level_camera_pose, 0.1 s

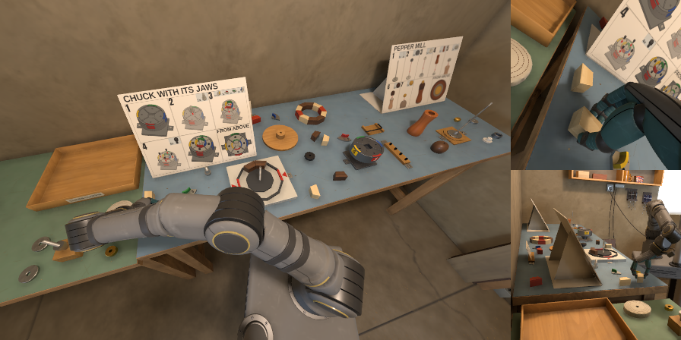R -333 551 220, 0 100 0, 12 0 99, 20, tips 13 22 105, 18 54 106, 3 54 105. Base. Camera 1430, 0 81 59, 100 0 0
R417638305500600500512500599020t500500500i500500500m500500500 B500500500

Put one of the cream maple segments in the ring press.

R423628309500600499500501600004t502528489i499482494m500490496
